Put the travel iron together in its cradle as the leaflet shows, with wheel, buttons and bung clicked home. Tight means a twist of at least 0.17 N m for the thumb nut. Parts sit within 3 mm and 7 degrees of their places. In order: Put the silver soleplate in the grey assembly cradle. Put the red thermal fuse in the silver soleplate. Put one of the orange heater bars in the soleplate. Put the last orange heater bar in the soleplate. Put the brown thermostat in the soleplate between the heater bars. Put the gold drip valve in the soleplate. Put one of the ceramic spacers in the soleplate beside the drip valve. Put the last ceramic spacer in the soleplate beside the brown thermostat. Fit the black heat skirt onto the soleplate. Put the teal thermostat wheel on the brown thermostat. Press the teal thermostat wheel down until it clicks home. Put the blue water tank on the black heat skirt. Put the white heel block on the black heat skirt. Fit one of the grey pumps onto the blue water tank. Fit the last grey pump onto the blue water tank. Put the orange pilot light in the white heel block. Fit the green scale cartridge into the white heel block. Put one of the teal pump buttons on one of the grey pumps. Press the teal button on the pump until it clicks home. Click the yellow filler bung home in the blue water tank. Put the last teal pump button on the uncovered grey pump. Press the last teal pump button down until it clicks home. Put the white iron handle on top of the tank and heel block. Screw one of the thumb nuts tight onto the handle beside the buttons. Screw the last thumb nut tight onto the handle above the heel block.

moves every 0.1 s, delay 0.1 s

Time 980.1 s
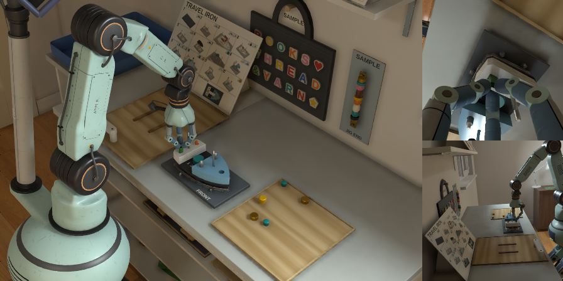C539 R479791609501600500578500563003t500491647i509505647m492505647e435669562

Rt500502499i498499499m502499499
R499501500t500505497i494497496m506496496
R499503499t500506497i493496496m507496496
R499505499501500500500t500505498
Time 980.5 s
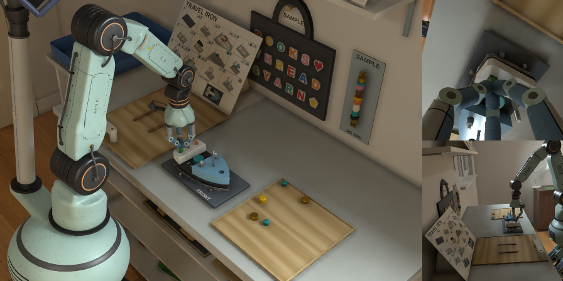C539 R478792609500600500578500563000t500493647i507504647m494504647e435670562

R499506499
R499508499
R499509500t500505498
R500509500
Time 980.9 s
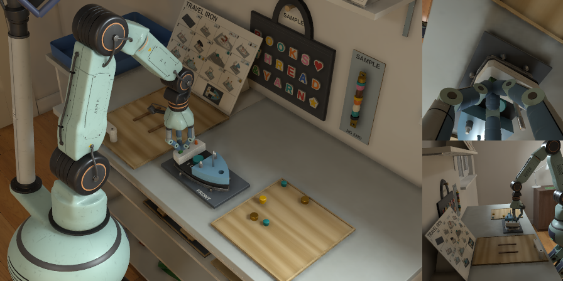C539 R478794609501600501578499562000t500493647i506503647m494503647e436670563

R499509500
R499509500
Rt500514492i484492490m516491490
Rt500523485i473486479m527486479
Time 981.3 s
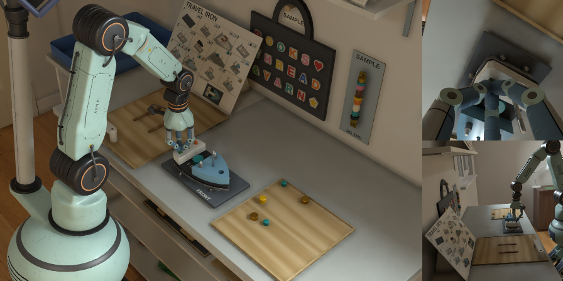C539 R478794609501600501578498562000t500493647i506502646m494502646e436670563

Rt500528481i469483473m531483473
R500509499
R500510499
R499511500
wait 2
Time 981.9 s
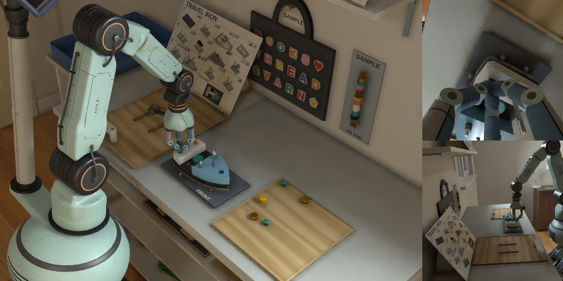C539 R478794609501600501578498562000t500493647i505502645m495502645e436670563

hold
R500507499t500526482i471484475m529484475
R500502499t500516489i480490485m520490485
R500497500t500502497i497499497m503499497
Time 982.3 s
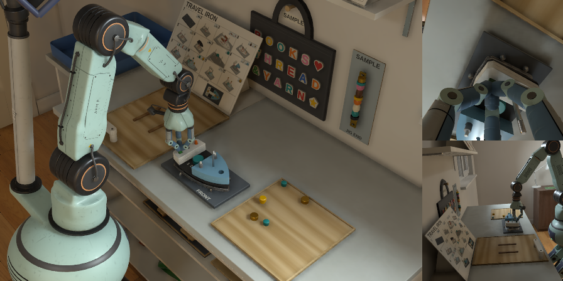C539 R478794609501600501578498562000t500493647i505502645m495502645e436670563

R500491500t500493500i506505501m493505501
R500486501i506505501
R501484501
R501490501
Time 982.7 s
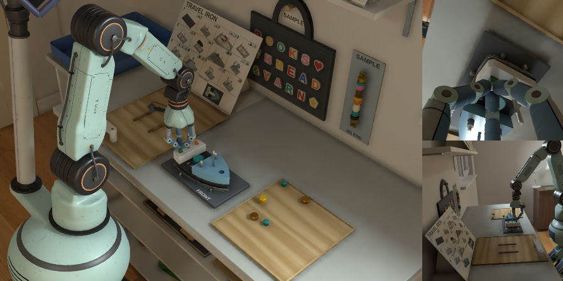C539 R478790609501600501578499563008t500487647i510506646m490506646e434669560

hold
R500500500
hold
R500498500t500494500i505503500m495503500
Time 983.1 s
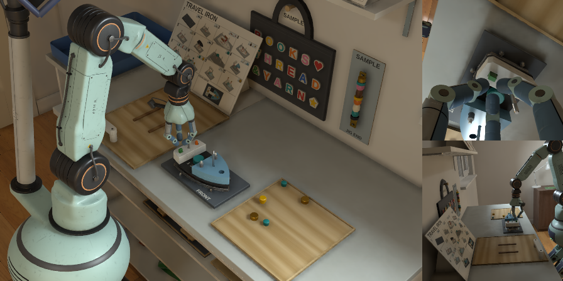C539 R478788609500600501578499563012t500486647i512507646m488507646e433669560

R500490500t500492500i507504500m493504500
R502480499
R507472493
R515471485
